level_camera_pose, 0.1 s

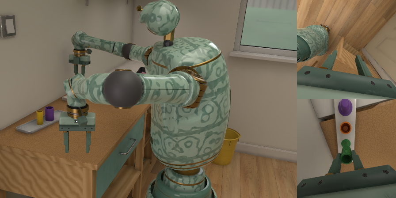R -360 474 1749, 0 100 -1, 97 0 -26, 30. L -200 502 939, 0 100 0, -99 -1 -14, 56. Base. Camera 1361, 2 32 95, 100 -7 0
R410619687500600499597500474030 L450625485500600500401499486056 B500500500

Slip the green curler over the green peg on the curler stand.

R410619688500600500597500474025
